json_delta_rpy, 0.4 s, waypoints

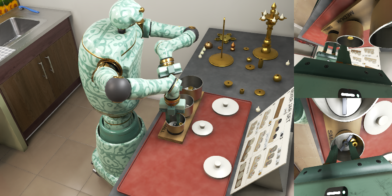R 406 -263 81, 0 -1 -100, 100 5 0, 34. L 387 -121 151, 35 -60 -72, 87 50 0, 0. Base. Camera 628 -1250 1061, -25 73 -63, 96 25 -9

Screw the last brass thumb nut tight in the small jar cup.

{"right": {"position": {"x": -0.4, "y": 0.3, "z": -0.9}, "rotation": {"roll": 0.7, "pitch": 0.4, "yaw": 50.0}, "grip": 0.32}, "left": {"position": {"x": 0.0, "y": -0.2, "z": -0.1}}}
